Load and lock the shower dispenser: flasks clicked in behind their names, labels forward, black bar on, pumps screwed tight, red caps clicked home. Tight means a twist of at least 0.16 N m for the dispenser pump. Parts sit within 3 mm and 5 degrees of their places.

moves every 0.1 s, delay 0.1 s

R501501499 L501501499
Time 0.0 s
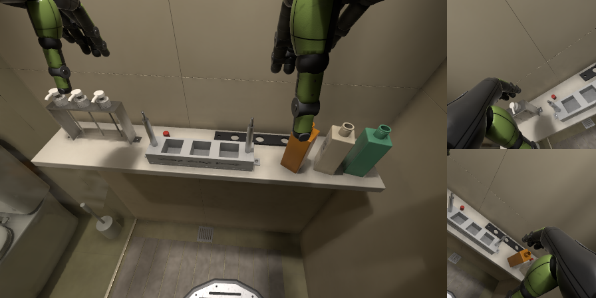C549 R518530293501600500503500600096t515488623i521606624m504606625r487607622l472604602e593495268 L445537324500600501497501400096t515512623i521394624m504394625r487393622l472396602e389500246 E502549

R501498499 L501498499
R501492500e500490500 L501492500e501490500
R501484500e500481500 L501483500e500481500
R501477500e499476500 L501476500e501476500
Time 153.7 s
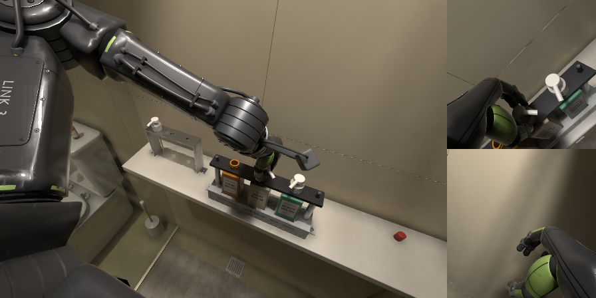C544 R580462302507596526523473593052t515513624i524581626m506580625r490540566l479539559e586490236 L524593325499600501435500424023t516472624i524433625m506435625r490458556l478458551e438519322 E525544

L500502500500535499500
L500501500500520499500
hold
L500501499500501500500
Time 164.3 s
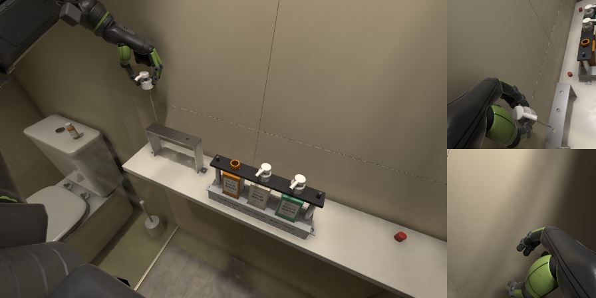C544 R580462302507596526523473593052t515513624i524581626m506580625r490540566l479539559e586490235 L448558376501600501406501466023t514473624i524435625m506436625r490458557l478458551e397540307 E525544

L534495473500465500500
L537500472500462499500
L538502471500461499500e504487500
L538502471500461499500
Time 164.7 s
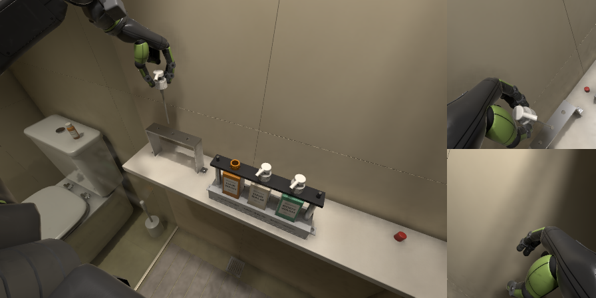C544 R580461302507596526523473593052t515513624i524581626m506580625r490540566l479539559e586490236 L462555366500600501433501425023t514473624i524435625m506436625r490458556l478458551e393540304 E525544

L539501470500460500500
L539501470499459500500
L540501470500458499500e548456519
L540501470500459499500e558454516
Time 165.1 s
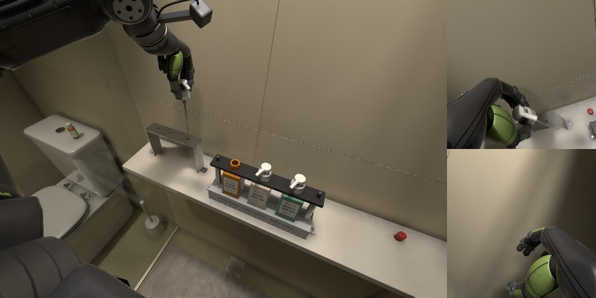C544 R580461302507596526523473593052t515513624i524581626m506580625r490540566l479539559e586490236 L478556354500600501486501401023t514473624i524435625m506436625r490458556l478458551e403528309 E525544

L540502469500459500500e567452510
L540502470499459500500e573448497
L538501471500460500500e574448484
L535500472500462500500e570462482
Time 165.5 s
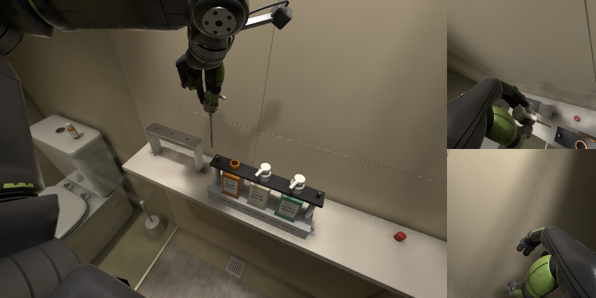C544 R580462302507596526523473593052t515513624i524581626m506580625r490540566l479539559e586490236 L495557342500600501545501410023t514473624i524435625m506436625r490458556l478458551e430508312 E525544

L527501478500470500500e554478485
L518501485500480499500e537486487
L508502493500490499500e519492491
L501503498
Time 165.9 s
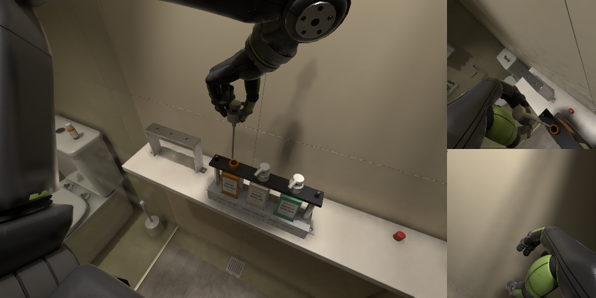C544 R580462302507596526523473593052t515513624i524581626m506580625r490540566l479539559e585490236 L506557333500600501579501439023t514473624i524435625m506436625r490458556l478458551e452496306 E525544

hold
hold
hold
hold
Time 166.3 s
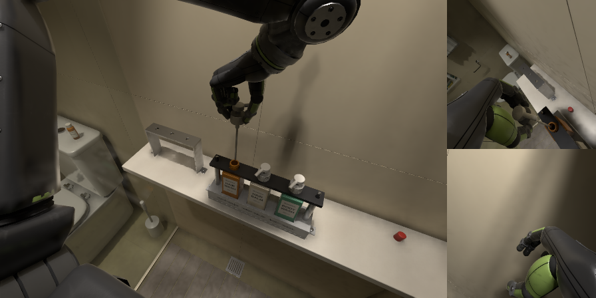C544 R580462302507596526523473593052t515513624i524581626m506580625r490540566l479539559e586490236 L507557332500600501581500441023t514473624i524435625m506436625r490458556l478458551e455495305 E525544

hold
hold
L498501499
hold
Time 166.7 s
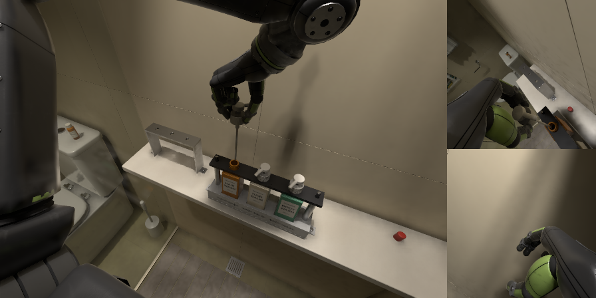C544 R580462302507596526523473593052t515513624i524581626m506580625r490540566l479539559e586490236 L507557332500600501581500441023t514473624i524435625m506436625r490458556l478458551e454495305 E525544

L498501499
hold
hold
L499503499
L499506499501500500500
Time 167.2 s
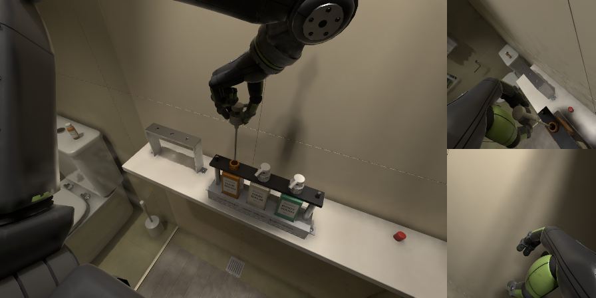C544 R580462302507596526523473593052t515513624i524581626m506580625r490540566l479539559e586490236 L507557332500600501581500441023t514473624i524435625m506436625r490458556l478458551e454495305 E525544

L499515499
L499525498501500500500
L499532499
L499534499
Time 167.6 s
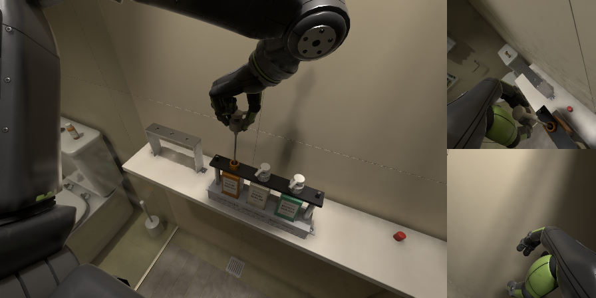C544 R580462302507596526523473593052t515513624i524581626m506580625r490540566l479539559e586490236 L507563332500600502581501441023t514473624i524435625m506436625r490458556l478458551e455497307 E525544

L499535499
L499535499e509509508
L499534499
L499531499
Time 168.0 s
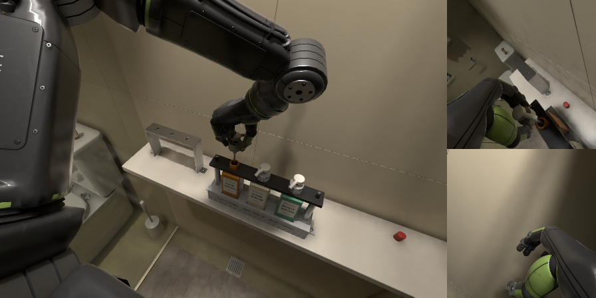C544 R580462302507596526523473593052t515513624i524581626m506580625r490540566l479539559e586490236 L507578332500600502581501441023t514473624i524435625m506436625r490458556l478458551e458502311 E525544

L500523499
L499515499
L499507499
hold
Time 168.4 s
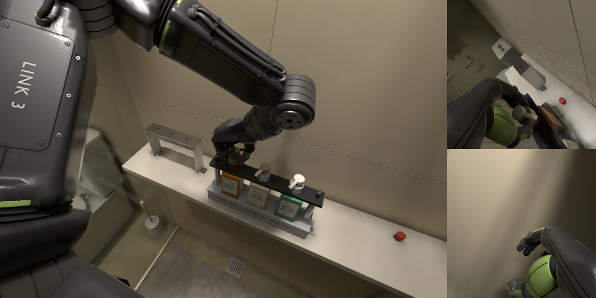C544 R580462302507596526523473593052t515513624i524581626m506580625r490540566l479539559e586490236 L507588332500600502581501441023t514473624i524435625m506436625r490458556l478458551e461506314 E525544

hold
hold
L499501499t503486497i498510498r500499500
L499503499501500500500
L500505499
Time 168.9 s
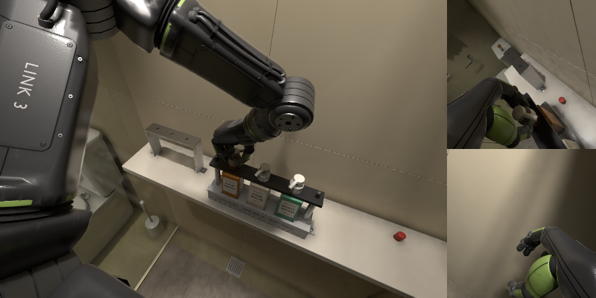C544 R580462302507596526523473593052t515513624i524581626m506580625r490540566l479539559e586490236 L507589332500600502581501441023t514473624i524435625m506436625r490458556l478458551e461506314 E525544

L500506499
L500506499
L499506499
L499506499
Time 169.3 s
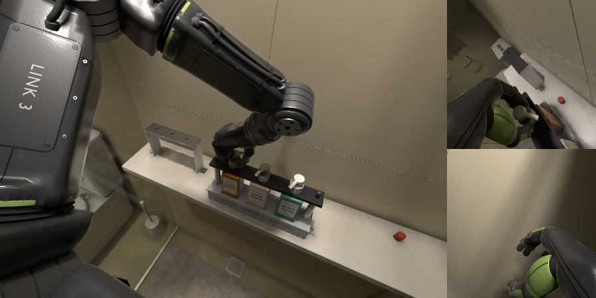C544 R580462302507596526523473593052t515513624i524581626m506580625r490540566l479539559e586490236 L507591332500600503581502441023t515474624i524435626m506436625r490457556l478458551e462507315 E525544

L499505499
hold
L500501499
hold
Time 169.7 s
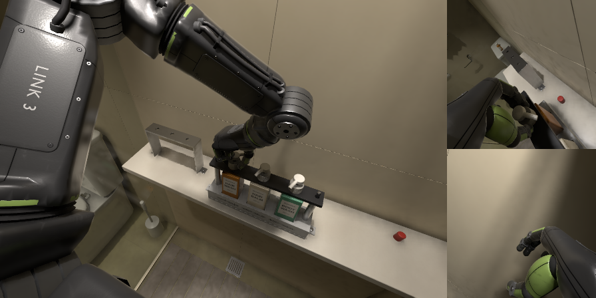C544 R580462302507596526523473593052t515513624i524581626m506580625r490540566l479539559e586490236 L507592332500600503581502441023t515474624i524435626m506436625r490457556l478458551e463507315 E525544

hold
L499501499
hold
hold
L500501500499523500500
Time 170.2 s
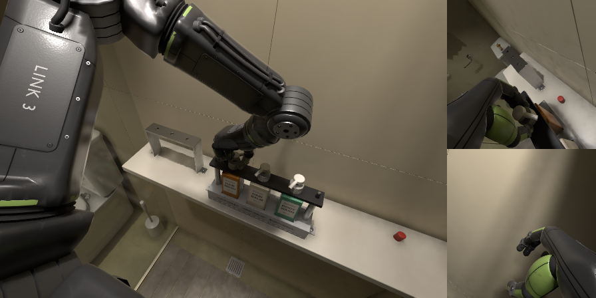C544 R580462302507596526523473593052t515513624i524581626m506580625r490540566l479539559e586490236 L507592332500600503581502441023t515474624i524435626m506436625r490457556l478458551e463507315 E525544

L499502501498546500500
L499502500498555500500t501486496m501505498e456499501
L499502500499556500500e446511506
L500502500500556500500e437524509
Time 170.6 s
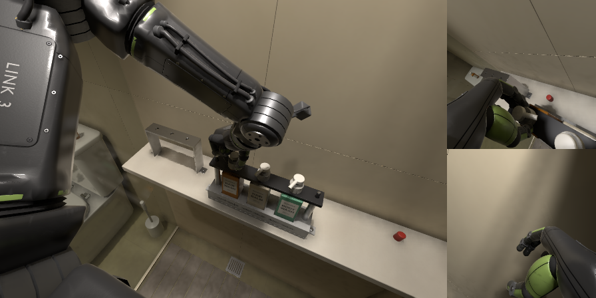C544 R580462302507596526523473593052t515513624i524581626m506580625r490540566l479539559e586490236 L507592333500600501539500408023t515474624i524435626m506436625r490457556l478458551e451507316 E525544

L500502500500555500500e433535507
L500502500500554500500
L499502499500551500500
L500502499500546499500t502486497i498509497m500503499e459521490
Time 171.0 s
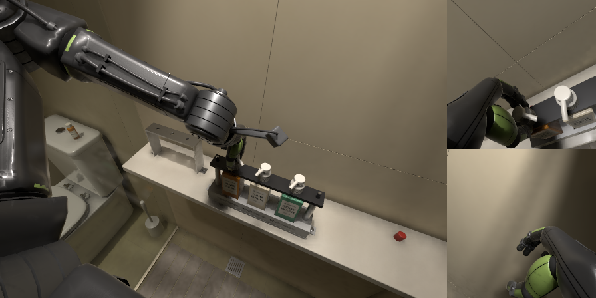C544 R580462302507596526523473593052t515513624i524581626m506580625r490540566l479539559e586490236 L507592333500600501460501408023t514474624i524435626m507437624r490457556l478458551e425519318 E525544

L500502499500540500500
L500502499500537500500
L500502499499535500500e487518500
L500501499499535500500e490527505
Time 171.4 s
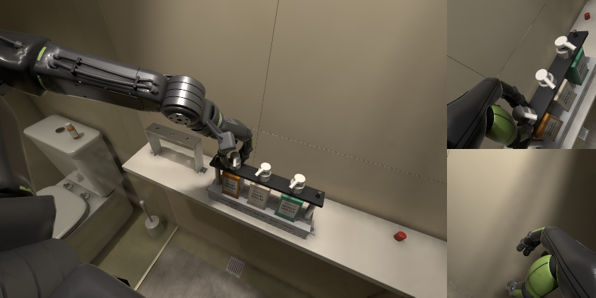C544 R580461302507596526523473593052t515513624i524581626m506580625r490540566l479539559e586490236 L507592333500600502414501449024t515474624i523434626m507436625r490457556l478458551e412526315 E525544

L500501499500535500500e495533509
L500502499500538500500e502534512
L500502499500542500500e511534515
L501502499500545500500
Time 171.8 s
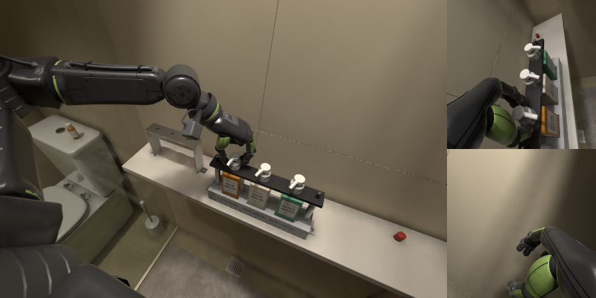C544 R580462302507596526523473593052t515513624i524581626m506580625r490540566l479539559e586490236 L507592333500600501400500499024t515473624i523434626m507436625r490457556l478458551e410540318 E525544

L501502499500550500500
L501501498500551500500
L500501498500534500500
hold
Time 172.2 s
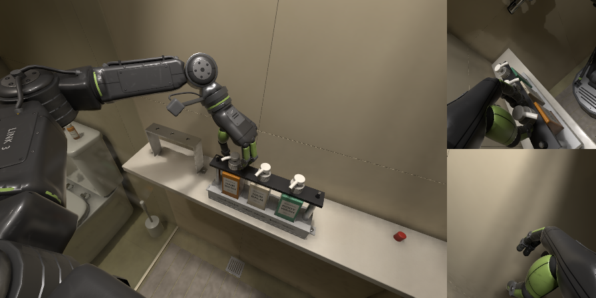C544 R580462302507596526523473593052t515513624i524581626m506580625r490540566l479539559e586490236 L508592333501600501423501564024t515473624i523434626m507436625r490457556l478458551e421548326 E525544

hold
Lt500487496m500505498
L500501499500500500500t500490497i499508498m500504498
Lt500497499i500502499m500501499
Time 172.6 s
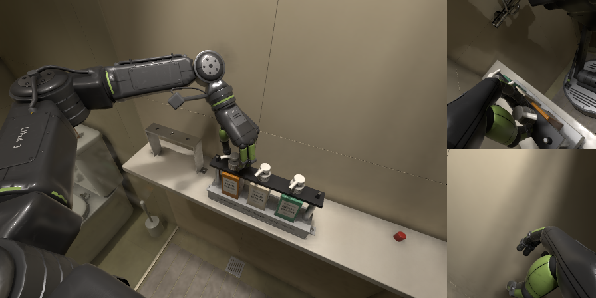C544 R580462302507596526523473593052t515513624i524581626m506580625r490540566l479539559e586490236 L508592333501600501431500572024t515473624i523434626m507436625r490457556l478458551e423548327 E525544

Lt501501500i500499500m500499500
Lt501503500i500496500m500497500
Lt501505500i500495500m500495500
Lt500508500i500492499m500490500r500502503l500502504
